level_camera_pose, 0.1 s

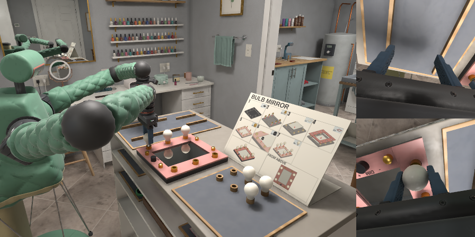R -141 479 1034, 0 100 0, -48 0 88, 43. L -187 420 1298, 0 100 0, 53 0 -85, 78. Base. Camera 552, -1 35 94, 100 2 0
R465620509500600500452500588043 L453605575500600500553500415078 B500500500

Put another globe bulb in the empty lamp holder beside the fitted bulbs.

R465620508500600500500500600038
